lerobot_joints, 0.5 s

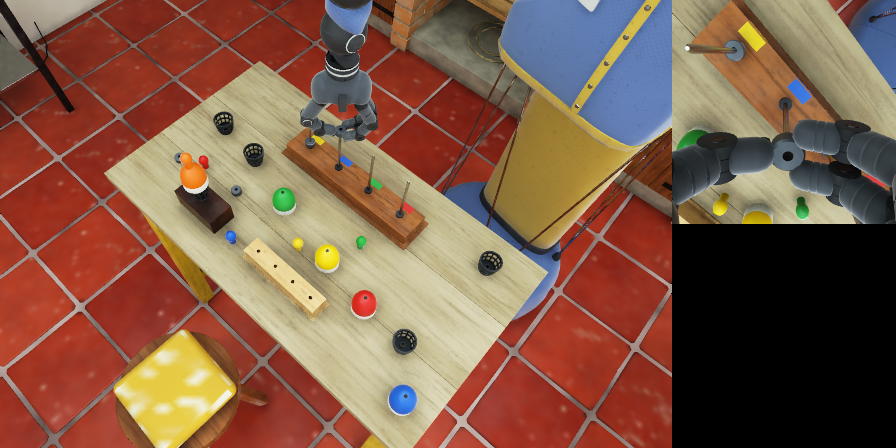R joints 115 44 -119 132 -71 6 29, 567 -216 164, 0 0 -100, -83 56 0, 11, tips 0 -18 158, 15 15 161, -15 15 160. Torso joints 734. Base. Camera 981 293 992, -30 -36 -88, -80 60 2
{"j1.pos": 114.9, "j2.pos": 44.3, "j3.pos": -118.6, "j4.pos": 132.3, "j5.pos": -70.7, "j6.pos": 5.9, "j7.pos": 28.8, "grip.pos": 7, "thumb_x.pos": 0.0, "thumb_y.pos": -18.0, "thumb_z.pos": 158.3, "index_x.pos": 15.2, "index_y.pos": 15.2, "index_z.pos": 160.6, "middle_x.pos": -15.2, "middle_y.pos": 14.9, "middle_z.pos": 160.3, "t1.pos": 734.4, "forward.pos": 0.0, "left.pos": 0.0, "turn_left.pos": 0.0}

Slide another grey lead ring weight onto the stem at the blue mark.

{"j1.pos": 109.4, "j2.pos": 43.3, "j3.pos": -121.5, "j4.pos": 130.7, "j5.pos": -67.7, "j6.pos": -0.8, "j7.pos": 27.7, "grip.pos": 0, "thumb_x.pos": 0.0, "thumb_y.pos": -12.4, "thumb_z.pos": 156.0, "index_x.pos": 15.2, "index_y.pos": 9.2, "index_z.pos": 156.6, "middle_x.pos": -15.2, "middle_y.pos": 9.9, "middle_z.pos": 158.0, "t1.pos": 734.6, "forward.pos": 0.0, "left.pos": 0.0, "turn_left.pos": 0.0}
